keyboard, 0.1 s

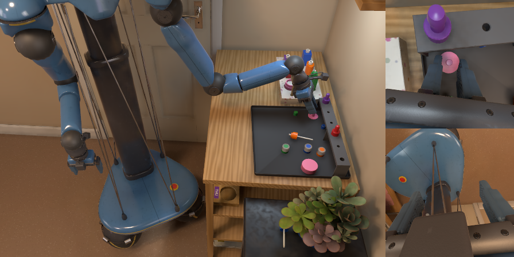R -490 1094 823, -4 99 13, -100 -3 -6, 94. L 459 955 1005, 46 87 -18, -36 0 -93, 26. Base. Camera 1821, -3 72 69, 100 5 0

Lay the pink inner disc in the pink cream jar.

L> d3 f5 s1
